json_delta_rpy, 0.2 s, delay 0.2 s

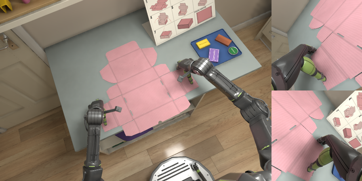R 592 -246 872, -13 -9 -99, 98 12 -14, 96, tips 15 -12 123, 21 106 124, 4 106 125, -13 107 122, -28 104 102. L 580 242 872, -13 9 -99, -98 12 14, 96, tips 15 12 123, 21 -106 124, 4 -107 125, -13 -107 122, -28 -104 102. Base. Camera 215 115 1867, 38 -8 -92, -40 -91 -9

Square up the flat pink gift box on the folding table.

{"right": {"position": {"x": -23.9, "y": -1.1, "z": 0.6}, "rotation": {"roll": -0.4, "pitch": 0.4, "yaw": 1.7}}, "left": {"position": {"x": -24.2, "y": 1.9, "z": -0.7}, "rotation": {"roll": 0.2, "pitch": 0.6, "yaw": -1.6}}}
